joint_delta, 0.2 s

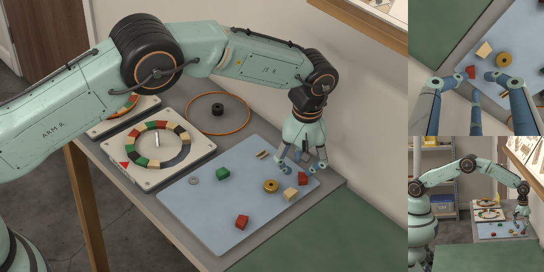R joints 14 52 60 2 61 -122, 620 -163 49, 0 0 -100, -28 96 0, 34, tips 0 -25 146, 22 13 146, -22 13 146. Torso joints 289. Base. Camera -82 -757 1002, 43 58 -69, 80 -60 -1

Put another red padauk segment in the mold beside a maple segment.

R503518467498509468501t500500500i500500500m501500499
